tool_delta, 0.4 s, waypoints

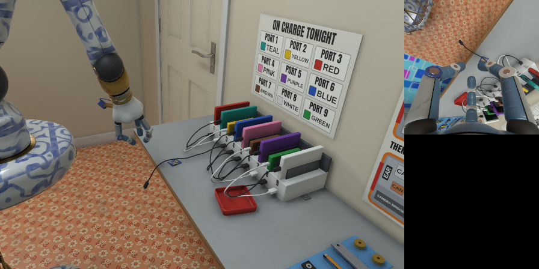R -176 453 809, 21 95 25, 79 -31 53, 28, tips 0 -22 146, 19 11 147, -19 11 147. Base. Camera 1367, 2 47 88, 100 -4 0

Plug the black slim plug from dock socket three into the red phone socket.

R488453628500506497499t500501500i499500499m501500500
